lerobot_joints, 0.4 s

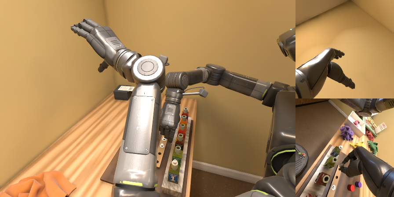R joints 106 7 -81 90 110 -66 -25, 398 146 157, 1 0 -100, -29 96 -1, 1, tips 15 35 125, 16 58 126, 7 45 65, -10 42 58, -22 41 53. L joints 103 59 -54 113 20 -56 60, 604 275 488, 94 0 -34, -34 0 -94, 96, tips 15 12 123, 21 -106 124, 4 -106 125, -13 -107 122, -28 -104 102. Torso joints 173. Camera 199 528 574, 55 -68 -49, -78 -62 -2
{"right_j1.pos": 106.1, "right_j2.pos": 7.1, "right_j3.pos": -80.6, "right_j4.pos": 89.9, "right_j5.pos": 110.3, "right_j6.pos": -66.2, "right_j7.pos": -25.3, "right_grip.pos": 1, "right_thumb_x.pos": 15.1, "right_thumb_y.pos": 35.3, "right_thumb_z.pos": 124.6, "right_index_x.pos": 15.8, "right_index_y.pos": 58.1, "right_index_z.pos": 125.6, "right_middle_x.pos": 6.7, "right_middle_y.pos": 44.6, "right_middle_z.pos": 64.7, "right_ring_x.pos": -10.3, "right_ring_y.pos": 41.5, "right_ring_z.pos": 57.9, "right_little_x.pos": -21.6, "right_little_y.pos": 40.7, "right_little_z.pos": 52.5, "left_j1.pos": 103.3, "left_j2.pos": 58.6, "left_j3.pos": -54.5, "left_j4.pos": 113.0, "left_j5.pos": 19.8, "left_j6.pos": -56.5, "left_j7.pos": 60.2, "left_grip.pos": 100, "left_thumb_x.pos": 15.1, "left_thumb_y.pos": 12.0, "left_thumb_z.pos": 123.1, "left_index_x.pos": 21.1, "left_index_y.pos": -105.7, "left_index_z.pos": 124.2, "left_middle_x.pos": 4.0, "left_middle_y.pos": -106.2, "left_middle_z.pos": 125.3, "left_ring_x.pos": -12.5, "left_ring_y.pos": -106.9, "left_ring_z.pos": 121.6, "left_little_x.pos": -28.1, "left_little_y.pos": -104.4, "left_little_z.pos": 102.2, "t1.pos": 172.6}

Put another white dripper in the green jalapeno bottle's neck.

{"right_j1.pos": 107.8, "right_j2.pos": 7.2, "right_j3.pos": -80.6, "right_j4.pos": 95.6, "right_j5.pos": 109.8, "right_j6.pos": -64.6, "right_j7.pos": -19.2, "right_grip.pos": 0, "right_thumb_x.pos": 16.2, "right_thumb_y.pos": 43.9, "right_thumb_z.pos": 121.8, "right_index_x.pos": 17.1, "right_index_y.pos": 49.9, "right_index_z.pos": 122.9, "right_middle_x.pos": 6.6, "right_middle_y.pos": 44.6, "right_middle_z.pos": 64.5, "right_ring_x.pos": -10.5, "right_ring_y.pos": 41.7, "right_ring_z.pos": 57.7, "right_little_x.pos": -21.1, "right_little_y.pos": 40.2, "right_little_z.pos": 52.7, "left_j1.pos": 103.4, "left_j2.pos": 58.5, "left_j3.pos": -54.5, "left_j4.pos": 112.9, "left_j5.pos": 19.8, "left_j6.pos": -56.5, "left_j7.pos": 60.1, "left_grip.pos": 100, "left_thumb_x.pos": 15.1, "left_thumb_y.pos": 12.0, "left_thumb_z.pos": 123.1, "left_index_x.pos": 21.1, "left_index_y.pos": -105.7, "left_index_z.pos": 124.2, "left_middle_x.pos": 4.0, "left_middle_y.pos": -106.2, "left_middle_z.pos": 125.3, "left_ring_x.pos": -12.5, "left_ring_y.pos": -106.9, "left_ring_z.pos": 121.5, "left_little_x.pos": -28.1, "left_little_y.pos": -104.4, "left_little_z.pos": 102.2, "t1.pos": 171.9}
